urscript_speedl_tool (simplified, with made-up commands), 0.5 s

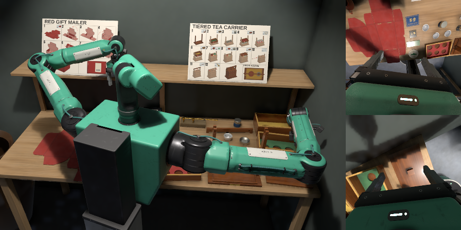R 634 942 1115, 23 97 -11, -33 -3 -94, 110. L -252 685 1314, 0 100 0, 93 0 -36, 110. Base. Camera 1868, 1 55 84, 100 -1 0

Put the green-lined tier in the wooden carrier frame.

right: speedl(in_tool([-0.015, -0.045, 0.007, 0.02, 0.18, 0.05]), a=5)
right: rq_move(0)
left: speedl(in_tool([0.000, -0.001, 0.000, 0.00, 0.00, 0.00]), a=5)
left: rq_move(0)
set_base([0.000, 0.000, 0.000])
